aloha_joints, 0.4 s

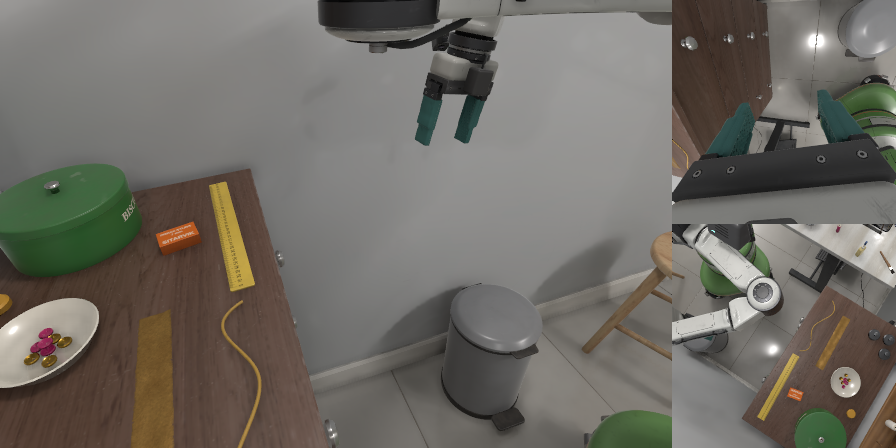R joints -41 94 94 131 -81 -94 125, 644 -77 268, 16 16 -97, -55 -80 -22, 77. Torso joints 435. Camera 495 547 551, 42 -69 -59, -88 -47 -7
[-0.710, 1.634, 1.640, 2.282, -1.416, -1.642, 2.179, 0.82, 0.435]

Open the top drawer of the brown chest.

[-0.761, 1.589, 1.787, 2.147, -1.170, -1.601, 2.388, 0.82, 0.437]
